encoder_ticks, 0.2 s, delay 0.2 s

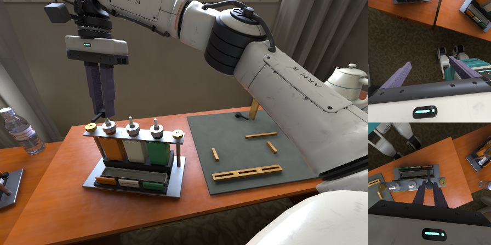R joints 109 12 -90 48 -63 104 -85, 542 -71 208, -15 21 -97, 81 59 0, 24. L joints 6 138 33 100 -32 109 -147, 280 301 367, 0 0 -100, 0 -100 0, 128. Torso joints 209. Base. Head -34 37. Camera 142 -49 432, 66 -44 -61, -56 -83 0
3290,2181,1024,2591,1330,3235,1085,24,2121,3613,2423,3182,1683,3289,373,128,209,0,0,2048,1661,2473

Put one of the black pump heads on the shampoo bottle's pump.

3266,2191,1019,2615,1321,3209,1088,0,2115,3615,2424,3177,1682,3288,370,128,209,0,0,2048,1662,2473
